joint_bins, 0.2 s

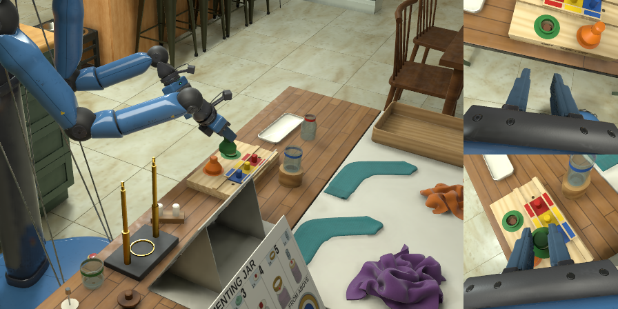R joints -23 24 84 21 -72 149, 626 98 187, 40 55 -74, 80 -59 0, 25. L joints 20 -15 127 19 -80 150, 447 274 146, 58 -13 -80, -21 -98 0, 33. Torso joints 717. Base. Camera 1002 -1492 1133, -19 83 -53, 97 25 4

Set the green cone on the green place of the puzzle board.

115 136 101 130 146 120 57 128 128 128 128 128 128 89 128 128 128 128
